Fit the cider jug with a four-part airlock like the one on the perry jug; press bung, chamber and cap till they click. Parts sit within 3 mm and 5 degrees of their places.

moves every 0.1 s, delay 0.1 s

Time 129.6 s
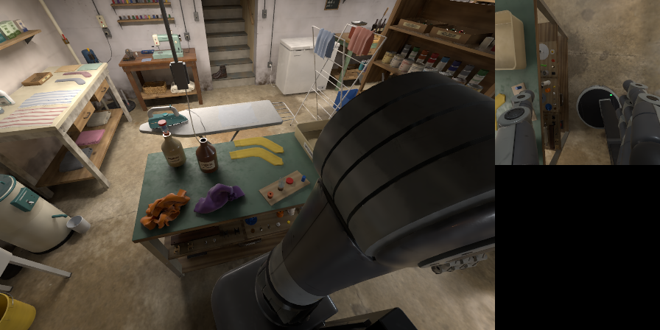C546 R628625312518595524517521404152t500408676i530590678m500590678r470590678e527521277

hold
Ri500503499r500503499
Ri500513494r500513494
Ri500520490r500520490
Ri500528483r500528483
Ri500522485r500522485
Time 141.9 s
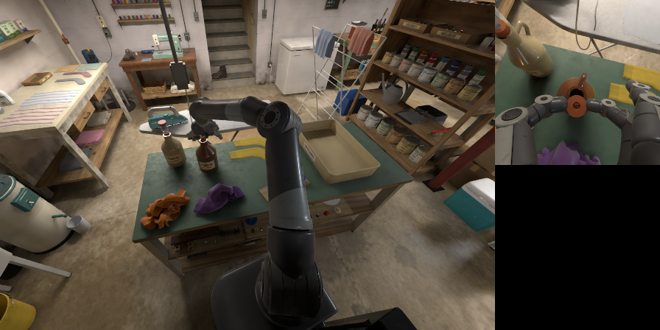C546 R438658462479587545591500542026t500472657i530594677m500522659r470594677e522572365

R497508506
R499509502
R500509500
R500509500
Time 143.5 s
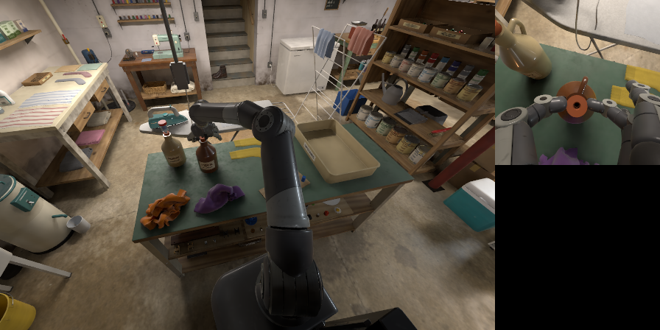C546 R436663465480587545591499542030t500471658i530594677m500524660r470594677e519576368

hold
hold
Rt500501500i500513493m500502500r500513493
R500498500t500501501i500517491r500517491
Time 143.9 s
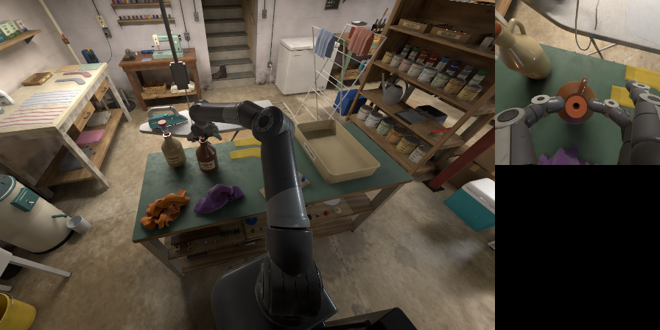C546 R436663465480587545591499542036t500468657i530594677m500527660r470594677e518577368

R500492500i500521487r500517490
R501487500t500501501i500516489r500516489
R502485499i500513490r500514489
R502488499i500509493r500511491
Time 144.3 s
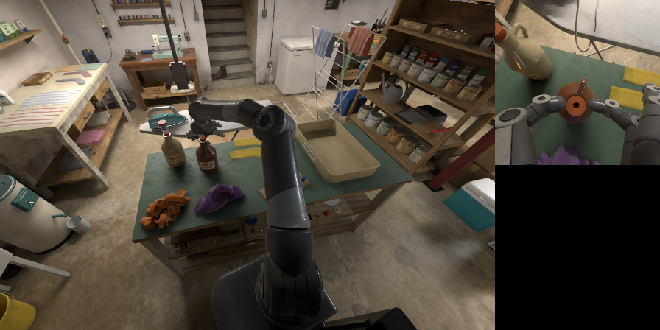C546 R436659465480587545591499542036t500469658i530617663m500528660r470616664e519575367

R500494500
R500498501i500502498
Ri500501499
Rr500501499
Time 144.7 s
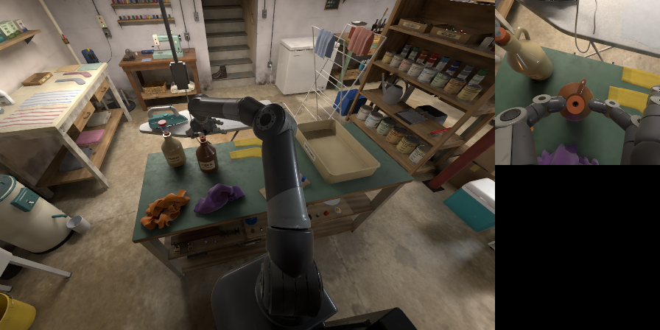C546 R437656465480587545591499542036t500469658i530624658m500528660r470624658e519574367

Rt500507500m500494500
Rt500501500m500499500
Rt500507497i500496503m500490496r500497503
Rt500503500i500499500m500496500r500501500
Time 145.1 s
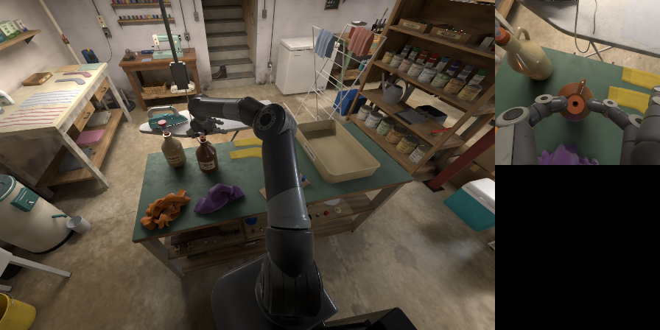C546 R437656465480587545591499542030t500472658i530625657m500525660r470624657e519574367

Ri500501499
Rt500502501m500498502
Rt500503500m500497501
Rt500504500
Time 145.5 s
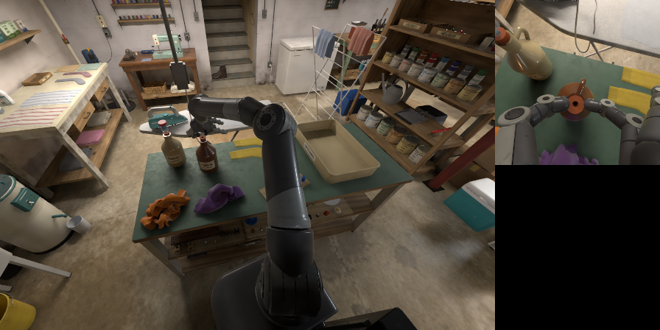C546 R437656465480587545591499542022t500475658i530625657m500521659r470625657e519574367

Rt500503499i500499501m500495498r500498501
Rt500509495i500493506m500485492r500495504
R500501500t500500499i500500501m500499500r500500499
R500504499t500500501i500501499m500504503r500502498
